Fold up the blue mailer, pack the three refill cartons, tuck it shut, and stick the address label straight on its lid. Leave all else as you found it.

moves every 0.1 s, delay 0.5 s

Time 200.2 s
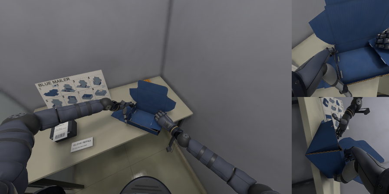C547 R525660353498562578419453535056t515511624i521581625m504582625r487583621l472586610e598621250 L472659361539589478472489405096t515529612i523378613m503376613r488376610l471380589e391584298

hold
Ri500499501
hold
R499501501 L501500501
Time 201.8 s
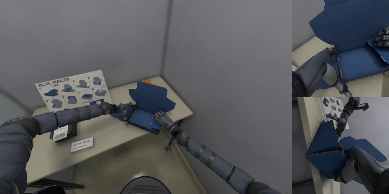C547 R525660354498563578419454535057t515510624i522582625m504582625r487583621l472586610e598621251 L472661361541590485472497404096t515529612i522378613m503376613r488376610l471380589e390586296

Ri499501500
hold
hold
Rt501501499 Lt498501500
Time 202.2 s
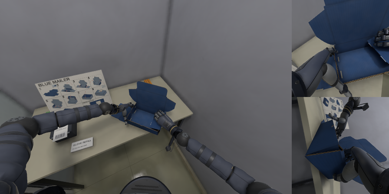C547 R525660354498563578419454535057t515510625i522582625m504582625r487583621l472586610e598621251 L472661361541590485472497404096t515529612i522378613m503376613r488376610l471380589e390586296

Li499500500
Ri501500500 Lt499496503
Ri501499501 Lt500495504
Rt500502500 Lt500495503
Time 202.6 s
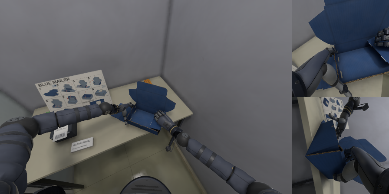C547 R525660354498563578419454535057t515511625i520583625m504582625r487583621l472586610e598621251 L472661361541590485472497404096t515529612i522378613m503376613r488376610l471380589e390586296

Lt499496503
Lt498496502
Lt498496502
Lt497495502
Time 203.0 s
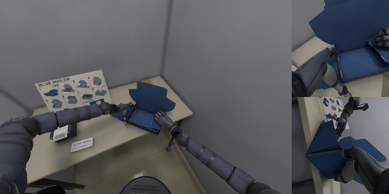C547 R525660354498563578419454535057t515511624i520583625m504582625r487583621l472586610e598621251 L472661361541590485472497404096t514529613i523378613m503376613r488376610l471380589e390586296

Lt498496502
Lt499496502
Ri500500499
hold
Rt500501501
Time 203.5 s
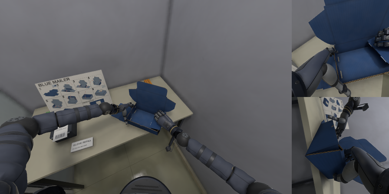C547 R525660354498563578419454535057t515511624i521583626m504582625r487583621l472586610e598621251 L472661361541590485472497404096t512522617i523378613m503376613r488376610l471380589e390586296

Ri500499500
hold
Rt500501500 L500500500
Lm501500500
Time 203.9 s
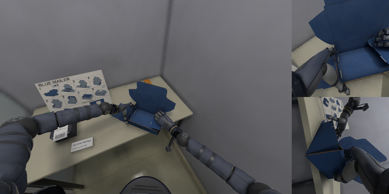C547 R525660354498563578419454535057t515511624i521583626m504582625r487583621l472586610e598621251 L472661361541590484472496404096t511519619i523378613m503375613r488376610l471380589e390586296

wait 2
Lt493497501
hold
Lt495497501
Lt501499501
Lt504499501
Rt500501499 L500500500m501501501
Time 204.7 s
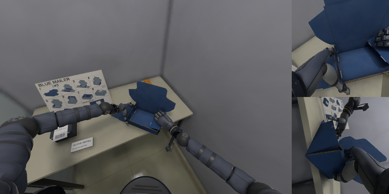C547 R525660354498563578419454535057t515511625i521583625m504582625r487583621l472586610e598621251 L472661361541590484472496404096t511518619i523378613m503375613r488376610l471380589e390586296

Lt503500500
hold
hold
R499501500499500498500m500495500r500495500l500496500
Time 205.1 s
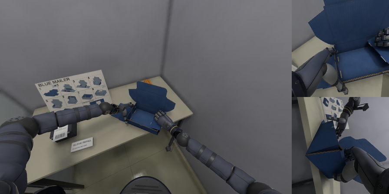C547 R525660354498563578419454535057t515511625i521583625m504582625r487583621l472586610e598621251 L472661361541590484472496404096t506516620i523378613m503375612r488376610l471380589e390586296

R499502501498500496500
R499503502498500494500m500495500r500495500e511487520
R500504501497500493500m500495500r500495500l500497500
R501503500497500493500m500495500r500495500l500497500
R501502499496500493500m500495500r500495500l500497500
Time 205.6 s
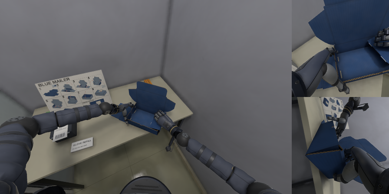C547 R525660354498563578419454536057t515511624i521583625m504582625r487583621l472585610e598621251 L472661361541590484472496404096t510516621i523378613m503375613r488376610l471380589e390586296

R502503499496500493500m500495500r500495500l500497500
R501503500497500492500m500495500r500495500l501497500
R502504500496500491500t500508500i500496500m500499499r500499500l501496500
R503505500495500490500t500509500m500499499r500501500
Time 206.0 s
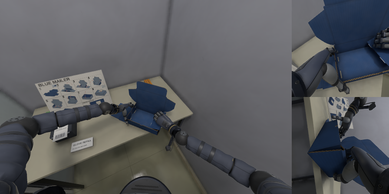C547 R525661354504565576415463537052t515512624i521582625m504575625r487577621l472580610e602616259 L472661361541590484472496404096t510516621i523378613m503375613r488376610l471380589e390586296

R504505500495500490500
R503504499496500491500t500506500i500495500m501497500r500499500l500497500
R503503499495500490500r500498500 Lt498499500
R502502499495500489500t500504500i500495500m500496500r500497500l500497500
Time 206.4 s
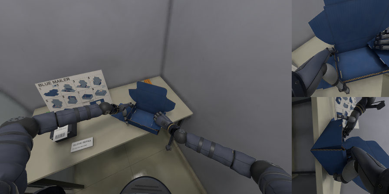C547 R525662354512568573411474538050t515512624i521582625m504572625r487570621l472577610e605611266 L472661361541590484472496404096t510516621i523378613m503375613r488376610l471380589e390586296

R502501500497500493500t500503500i500495500m500496500r500497500l500497500 Lt497498501
Rt500504500m500496500r500496500l500496500
Rt500504499i500495499m500496500
Rt500506499i500495500m500495500r500497500l500497500 Lt499499500
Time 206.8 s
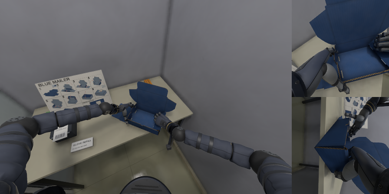C547 R527664353522570568409490540038t515522624i521578625m504571625r487571621l473573610e605607273 L472661361541590484472496404096t510516621i523378613m503375613r488376610l471380589e390586296

Rt501508498i500494499m500495499r500497500l500497500 Lt497499500
Rt501509498m500495499 Lt496498500
Rt501511498i500495499m500495499r500497500l500497500
Rt501510498i500495500m500495499
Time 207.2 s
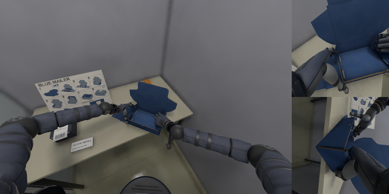C547 R528665353528570565408500540032t515525624i521574625m504567625r487567621l473569610e604604277 L472661361541590484472496404096t507515621i523378614m503375613r488376610l471380589e390586296

Rt501510498i500495499m500494498 Lt499499500
R499499500t501511497i500494499m500492498r500498500l500498500 Lt499499500
R499498500t501512497i500494499r500498500 Li499499499
R499497500t501513496m501492497r500498500l500498500
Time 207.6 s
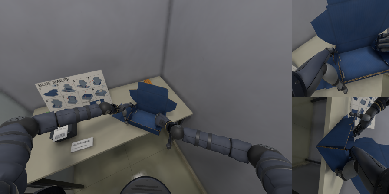C547 R528665353528571565408500540025t515528623i521570625m504564625r487564621l473566610e604604277 L472661361541590484472496404096t503514621i523378614m503375613r488376610l471380589e390586296

R499496500t502514496i500496499m501492497r500498500l500497500
Rt502514496i500496499m501491497r500497500 Lt502500501
R499498500500500500500i499494498 L501500500
Rt503514496i499494499m500491497r500498500l500498500
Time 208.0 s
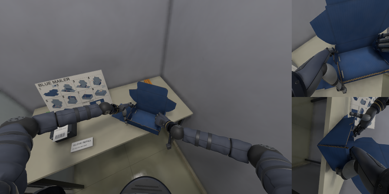C547 R528665353528571565408500540017t515532623i521565624m504561625r487561621l472563610e604604277 L472661361541590484472496404096t501513621i523378614m503375613r488376610l471380589e390585296

Rt503516494i500494498m500490496r501497499
Rt503518494i500494499r501496499l500498500
Rt503520492i500494498m500489495l500498500
Rt504521492i500494498r500497499
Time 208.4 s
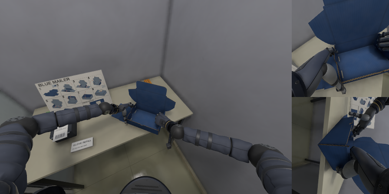C547 R528664353528571565408500540009t515536622i521561623m504559625r487559622l472560610e605604278 L472661361541590484471496404096t499514620i523378613m503375613r488376610l471380589e389585296

Rt504522491i500493498m501488495r500496499l500498500
Rt505523491i500492498
Rt504522491i499493498m501489495
R499502500t504517494i499497498m500490495l501498499
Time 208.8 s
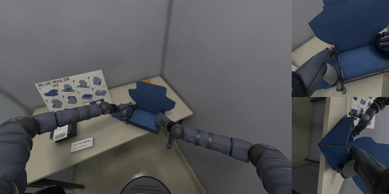C547 R528664353528571565408500540007t515536623i521558623m504557625r488557622l472558610e605604278 L472661361541590484471496404096t500513620i523378613m503375613r488376610l471380589e389585296

R500505500500499500500t503513496i500499499m500492496r500497499
R500508501t503510497i500501500
R501510501501499500500t503508498m500493497r500498499l499500500e498501500
R501513500500499500500t503507499i500501501l499501500e498502500
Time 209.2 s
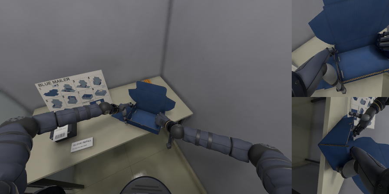C547 R528664353528571565408500540005t515536623i521556624m505556626r488557622l472557610e605603278 L472661361541590484471496404096t500513620i523378613m503375613r488376610l471380589e389585296

R502516501499499500500t504506499
R503515501m501495497r501500500l501500500
R503513501t504506498m501496498
R503515500t501507498i500501500m501498500
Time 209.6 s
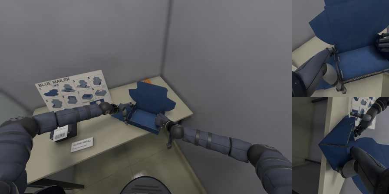C547 R528665353528570565408500539007t514535623i521558624m504556626r487556622l473555609e604604278 L472661361541590484471496404096t500513620i523378613m503375613r488376610l471380589e390585296

R504517500m500499500r499500500
R504518501t502507498
R504519501
R505519501
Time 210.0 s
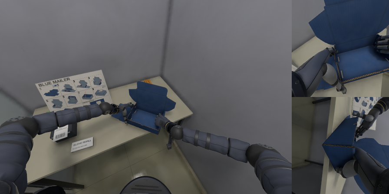C547 R528668354526571566407500537008t514533624i521558624m504554624r488555621l472556609e604604279 L472660361541590484471496404096t500513620i523378613m503375613r488376610l471380589e390586297

R505519501
hold
Lt499499500
Lt498498500
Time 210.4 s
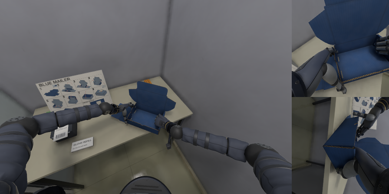C547 R528670354526572564407500538010t512532624i521559624m504553625r487555621l473556609e603605280 L472660361541590485472497404096t501513620i523378613m503375613r488376610l471380589e390586297

hold
R506517501 Lt499499500
R506513501 L500501501t501501500i499500500m501500500
R506510501 L499500499t501502499i500499499m500499499r500499499l500499499
R505509501 L498499496t501504499i500497498m500497498r500497498l499498498
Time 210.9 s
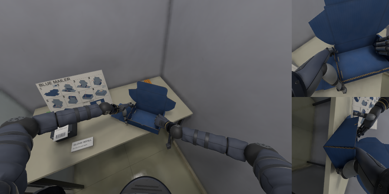C547 R528670355525573563407499538010t512532624i520559624m504553624r487555621l473556609e603605280 L472660361541590485472497404096t501513621i523378613m503375613r488376610l471380589e390586297

L497498492t501505497i500496496m500496496r500496496l499497496
L496496489t501506496i500495495m500496496r500495496l499496495
Rm500498500 L495494489t505512494i499495496m501497497r500496496
L496490490t509514494r500499500l500499498
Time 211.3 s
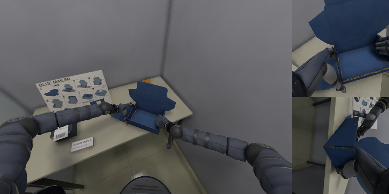C547 R528670354525573563407500538010t512532624i520559624m504553624r487555621l473556609e603604280 L472660361541590485472497404096t500511621i523378613m503375613r488376610l471380589e390586297

L496485491t511511495i498499500r500503503l501502502
L499480493501502501500i499502502m501500500r500505505l501503503
L502478496502505501500t505502499i499505504m501501501r500504503
L507483500503510502500i500505504m501503503
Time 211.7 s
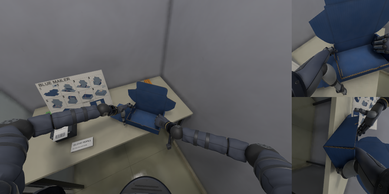C547 R528670354525572564407500537009t512533624i521560624m504554625r487555621l473556609e603605279 L471659357541590485472497404096t501517618i523374610m502371609r487372607l470378587e386585294

L511491502505515504500t502500500m500505505
L515497503506519505500t501500500m500505504
L516500504507520506500
L516501505507521506500e514492519
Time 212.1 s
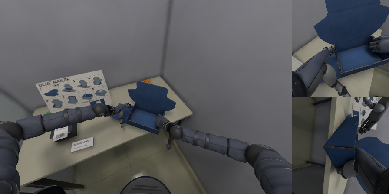C547 R528670354525572564407500537009t512533624i521560624m504554625r487555621l473556609e603605279 L469652352541590485471497404096t512530612i521371608m503370608r487373608l471380590e382582290

L516501504507521505500e514492518
L516501504508521505500
L516502504508521506500
L516502504508521506500
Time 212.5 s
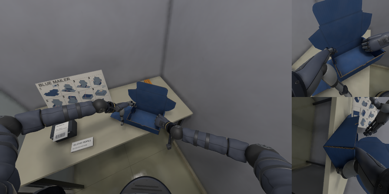C547 R528670354525572565407499537009t512533624i521560624m504554625r487555621l473556609e603605279 L473647352532593484451502413096t515531612i521376612m504374612r488375609l472382591e383578294

L516501503507521506500
L516502503507521506500
L516502503508520505500
L515501503507520505500
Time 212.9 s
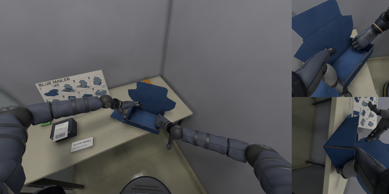C547 R528670354525572564407499537009t512533624i521560624m504554625r487555621l473556609e603605279 L479647353520597487426506433096t515531612i521376612m504376613r488375609l471382591e390575302

L514501503506518505500
L511502503505513504500
L507502502503509502500
hold
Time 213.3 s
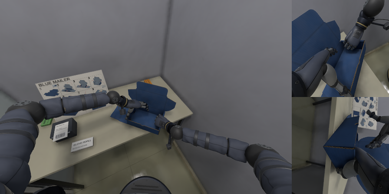C547 R528670354525572565407499537009t512533624i521560624m504554625r487555621l473556609e603605279 L486648354508599493408504460096t515531612i521376612m504376613r488375609l472382591e397576308

L501501502500501500500
L500501502
hold
hold
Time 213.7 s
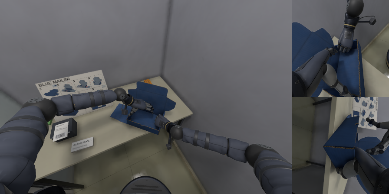C547 R528670354525572565407499537009t512533624i521560624m504554625r487555621l473556609e603605279 L491648355500600502401501486096t515531612i521376612m504376613r488375609l472382591e404577312

hold
L500502503
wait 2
L500501502
hold
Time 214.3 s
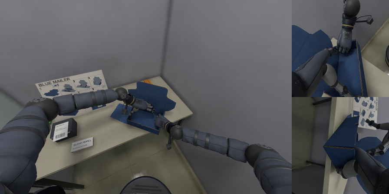C547 R528670354525572565407499537009t512533624i521560624m504554625r487555621l473556609e603605279 L492648355500600503401500490096t515531612i521376612m504376613r488375609l471382591e405577312

hold
Li500501501m500501501
Lt500497503i498504504m500516504r500507503l499498498
Lt501491506i496510508m500552499r500540507l500516511
Lt501486509i495515510m501569479r501575486l504552512
Lt500485508i496515508m502561463r502573464l508575487
Lt502489505m503531464r502544455l506561458
Lt500494503m502511480r502514468l504528458
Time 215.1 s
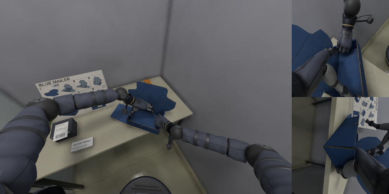C547 R528670354525572565407499537009t512533624i521560624m504554625r487555621l473556609e603605279 L492648355500600503401500489096t515531612i521376612m504376613r488375609l472382591e405578312

Lt499498501m500503491r501503488l501504476
Ll500500493
Lr500500498l500499497
Lm500500499r500499497
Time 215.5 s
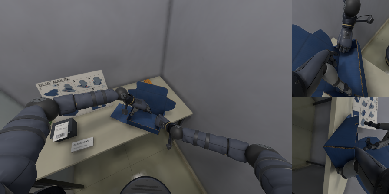C547 R528670354525572565407499537009t512533624i521560624m504554625r487555621l473556609e603605279 L492648355500600503401500489086t516518621i516390622m505445597r488446600l475434605e405578312

hold
Lr500500498
hold
L501504503
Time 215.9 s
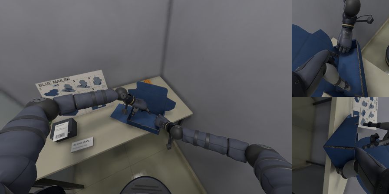C547 R528670354525572565407499537009t512533624i521560624m504554625r487555621l473556609e603605279 L492648355500600503401500489072t515512623i515394624m506456575r490460569l479461561e405577312

L501511504
L502519506500499500500e507506501
L503528508
L503532509500499500500
L503532509
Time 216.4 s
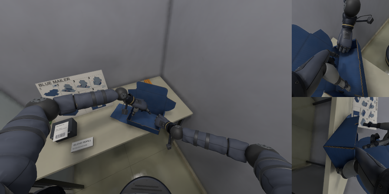C547 R528670354525572565407499537009t512533624i521560624m504554625r487555621l473556609e603605279 L492648355500600503401500489072t515512623i515394624m506456574r490460566l478461560e405577312

L503528510
L504523510
L503518509
L502515507
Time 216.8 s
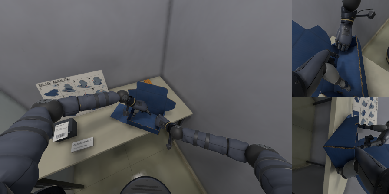C547 R528670354525572565407499537009t512533624i521560624m504554625r487555621l473556609e603605279 L493656358500600503401500489072t515512623i515394624m506456574r490460566l478461560e409581313

L502512505
L501509503
L500508502
hold
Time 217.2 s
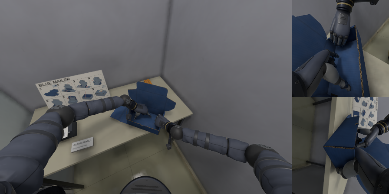C547 R528670354525572564407499537009t512533624i521560624m504554625r487555621l473556609e603605279 L494668361500600503401500488072t515512623i515394624m506456574r490460566l478461560e415589312

Lt499497501
hold
Lt498496501
hold
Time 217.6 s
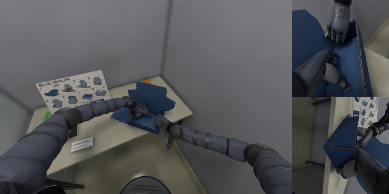C547 R528670354526572564407500538009t513533624i521560624m504554626r487555621l473556609e603605279 L495672363500600503401500488074t516514623i516395624m506456574r490460566l478461560e419592312

hold
Lt498495501i499499499
Lt498495502
hold
Lt498494502i499500500
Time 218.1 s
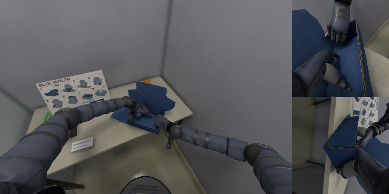C547 R528670354526573564407500538009t513533624i521560624m504554626r487555621l473556609e603605280 L495672363500600504401500488074t516514622i516395624m506456574r490460566l478461560e420592312

Rt502505499 Li499502500
R505508501503499499500t500501500m500499500 Lt497494502i499503501
R505506501t500499500i500501500m500501500r500501500l500501500 L499506501500500500500t497493502i499505502
R505503500503498499500t500498500i500503500m500503500r500503500l500503500 L499506501i499507502
R504500500t500496500i500504500m500504500r500504500l500504500 Li499508502
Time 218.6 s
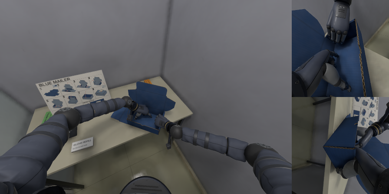C547 R528670354526573564407500538009t513533624i521560624m504554626r487555621l473556609e603605280 L495672363500600504401500488074t516514622i515394623m506456574r490460566l478461560e420592312

R504498501503498499500t500495500i500506501m500507500r500508500l500507500 Li500509502
R503495501t501487500i500514501m500517500r500515500l500517500 Li500510503
R502490499t502481500i500522501m500521500r500520501l499523501 Lt498492502i500511503
R499484498t502475500i500527500m500524500r500524501l500525500 Li500512503
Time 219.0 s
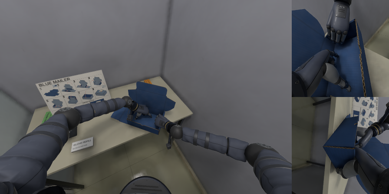C547 R528670354526573564407500537011t513532624i521560624m504555626r487555621l473556609e603605279 L495672363500600504401500488073t515514623i515394623m506456574r490460566l478461560e419592312

R498475496t501480500i500521500m500519500r501518501l500522497 Li500512503
R498469494i500510499m500516499r500516499 Lt498491503i500512503
R500468492498502503500i500502500r500509499e512485502
R504471491497505507500e514486498 Lt498490503
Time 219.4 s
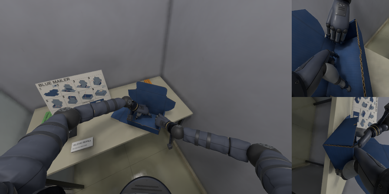C547 R528668354525571566407500536025t513526624i521567625m504563626r487564621l473564609e604604279 L495672363500600504401501488073t515514622i515396624m506456574r490460566l478461560e419592311

R511477491495510513500
R518483492492514519500
R522487492491516523500
R524489492490518525500
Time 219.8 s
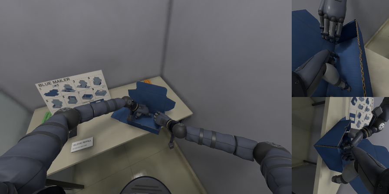C547 R528658351525571566406500535076t515501624i521594626m504589626r488589622l472594608e608600279 L495672363501600504401501488072t515514622i515397624m506456574r490460566l478461560e419592311

R526490492490518526500 Lt498490503
R526490494490518526500 Lt499490503
R526492498489517525500
R525494504488516526500
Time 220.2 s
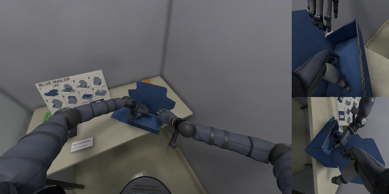C547 R532647347519580558414486548080t515499624i521594626m504594625r487594622l472595607e615595274 L495672363501600504401501488071t515513623i515398625m506456574r490460566l478461560e419592311

R526497513487514527500
R526499520486512527500
R526499523486512528500 Li501511502
R525500525487513527500
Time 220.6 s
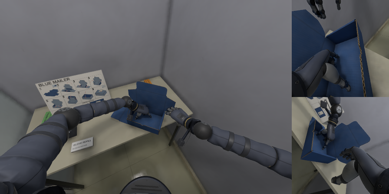C547 R542642342499591542440466572080t515499624i521594626m504594625r487594622l472595607e624592261 L495672363501600504401501488071t515513623i515398625m506456574r490460566l478461560e419592311

R521501528489515526500
R516501532490517524500
R510503535490519522500
R506504537491521520500
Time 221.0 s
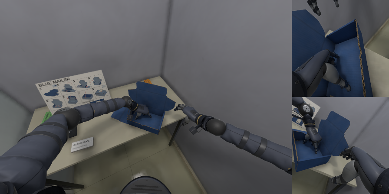C547 R552640346469591527472464589080t515499624i521594626m504594625r487594622l472595607e628586255 L495672363500600504401501488070t515512623i515398625m506456574r490460566l478461560e419592312

R504505536492522518500e477537506 Lt499491502
R503504532493520516500
R502503524495515512500
R501503515497509507500
